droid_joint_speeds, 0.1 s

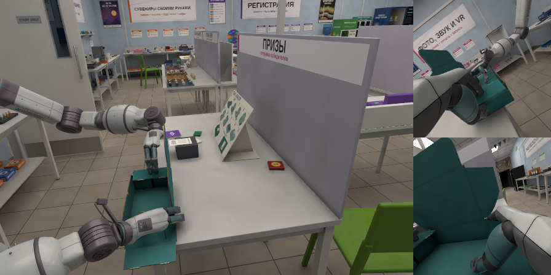R joints 31 28 -22 97 54 -28 32, 737 -102 808, 23 78 -58, 97 -14 20, 79, tips 23 10 153, 30 108 155, 6 109 155. L joints 57 37 -35 82 103 -75 -73, 701 154 858, 0 -37 -93, 1 93 -37, 37, tips 23 -47 150, 30 -103 155, 6 -106 154. Torso joints 494. Base. Camera 791 -833 1400, 13 91 -39, 99 -16 -3

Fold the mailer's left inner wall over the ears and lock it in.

[0.00, 0.00, 0.00, 0.00, 0.00, 0.00, 0.00, 0.31, 0.000, 0.000, 0.000, 0.000, 0.000, 0.000, 0.000, 0.000, 0.000, 0.00, 0.00, 0.00, 0.00, 0.00, 0.00, 0.00, 0.79, 0.000, 0.000, 0.000, 0.000, 0.000, 0.000, 0.000, 0.000, 0.000, 0.000, 0.000, 0.000, 0.00]
